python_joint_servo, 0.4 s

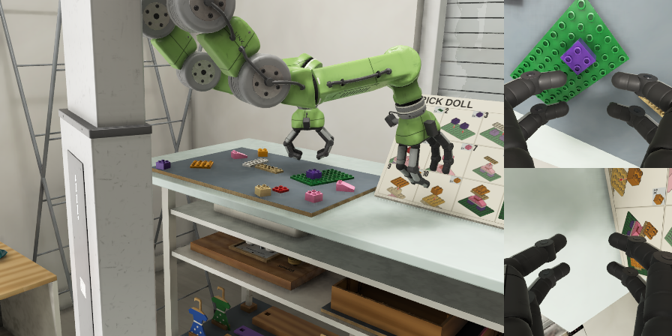R joints 10 -25 53 72 153 91 146, 524 -277 123, 40 -7 -92, 92 -4 40, 44, tips 18 -30 147, 18 30 146, -18 30 146, -18 -30 146. L joints -8 -6 36 67 144 111 112, 506 139 70, 10 -1 -100, -76 65 -8, 42, tips 18 30 130, 18 -28 130, -18 -28 130, -18 29 130. Torso joints 786. Base. Camera -381 -1041 416, 49 83 -25, 86 -50 2
right.servo_j([0.178, -0.431, 0.922, 1.262, 2.670, 1.596, 2.545])
right.gripper.move(0.044)
right.move_thumb(0.018, -0.030, 0.147)
right.move_index(0.018, 0.030, 0.146)
right.move_middle(-0.018, 0.030, 0.146)
right.move_ring(-0.018, -0.030, 0.146)
left.servo_j([-0.138, -0.106, 0.621, 1.168, 2.513, 1.929, 1.953])
left.gripper.move(0.042)
left.move_thumb(0.018, 0.030, 0.130)
left.move_index(0.018, -0.028, 0.130)
left.move_middle(-0.018, -0.028, 0.130)
left.move_ring(-0.018, 0.029, 0.130)
torso.move(0.786)
base.move(0.000, 0.000, 0.000)

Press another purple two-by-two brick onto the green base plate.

right.servo_j([0.178, -0.426, 0.916, 1.261, 2.670, 1.594, 2.547])
left.servo_j([0.132, -0.332, 0.626, 1.436, 2.634, 1.685, 1.877])
left.gripper.move(0.044)
left.move_index(0.018, -0.030, 0.130)
left.move_middle(-0.018, -0.030, 0.130)
left.move_ring(-0.018, 0.030, 0.130)
